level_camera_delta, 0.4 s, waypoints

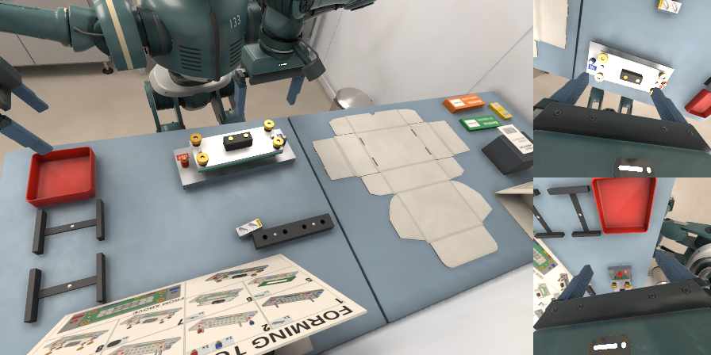R -349 407 338, 32 95 7, -46 9 88, 110. L 59 369 425, 0 100 0, -89 0 -45, 110. Base. Camera 1440, 13 83 54, 99 -16 0

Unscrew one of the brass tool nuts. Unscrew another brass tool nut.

R511520500528554494500 L500500500 B500500500
